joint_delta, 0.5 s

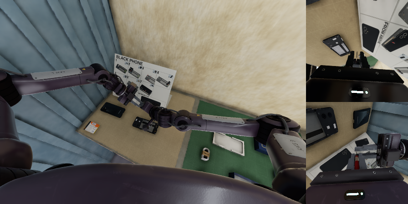R joints 58 33 -97 111 1 -39 135, 481 100 976, 61 61 -50, 3 61 79, 10. L joints 90 51 -111 94 -42 26 11, 502 126 962, -2 -60 -80, 79 -50 35, 17. Torso joints 809. Base. Head 5 54. Camera 129 8 1510, 58 5 -81, 9 -100 0

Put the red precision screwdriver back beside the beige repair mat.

R498499499499507501498515 L500500500500500500500484 B500500500 E501500
